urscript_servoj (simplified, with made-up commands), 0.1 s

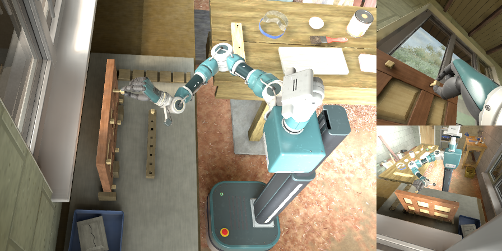R joints 57 56 -73 109 -63 -65 121, 653 -202 314, 100 -2 -4, 4 -8 100, 3, tips 14 32 124, 17 57 126, 6 44 67, -10 40 60, -19 36 58. Torso joints 679. Base. Camera 559 686 1615, -10 -49 -86, -99 3 10
servoj([0.9884, 0.9778, -1.2691, 1.8954, -1.0909, -1.1302, 2.1056])
rq_move(247)
set_thumb([0.014, 0.032, 0.124])
set_index([0.017, 0.057, 0.126])
set_middle([0.006, 0.044, 0.067])
set_ring([-0.010, 0.040, 0.060])
set_little([-0.019, 0.036, 0.058])
set_torso([0.679])
set_base([0.000, 0.000, 0.0000])

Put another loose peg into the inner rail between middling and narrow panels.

servoj([0.9901, 0.9735, -1.2687, 1.8882, -1.0908, -1.1269, 2.1071])
rq_move(255)
set_thumb([0.018, 0.058, 0.113])
set_index([0.021, 0.028, 0.112])
set_middle([0.006, 0.044, 0.066])
set_ring([-0.010, 0.040, 0.059])
set_base([0.000, 0.000, -0.0001])
